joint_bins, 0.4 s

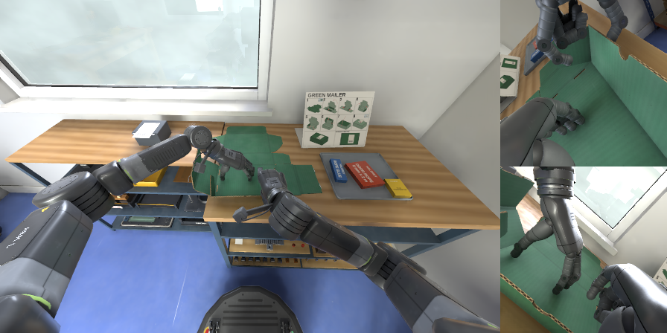R joints 38 24 -56 131 -5 -91 53, 443 -40 62, 37 6 -93, 91 15 38, 37, tips 15 11 112, 15 82 113, 6 43 75, -10 41 66, -21 39 60. L joints 74 30 -74 80 96 -63 -49, 528 54 16, 6 -1 -100, 0 100 -1, 90, tips 16 7 124, 21 -98 125, 4 -98 124, -12 -99 122, -28 -99 105. Torso joints 232. Base. Head 0 42. Camera 121 0 520, 68 0 -73, 0 -100 0

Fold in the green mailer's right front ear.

143 124 135 110 143 135 123 98 128 129 128 128 128 128 128 128 128 128 128 128 128 128 128 128 128 128 128 128 128 128 232 128 128 128 128 128 128 128 128 128 128 128 128 128 128 128 128 128 128 128 128 128
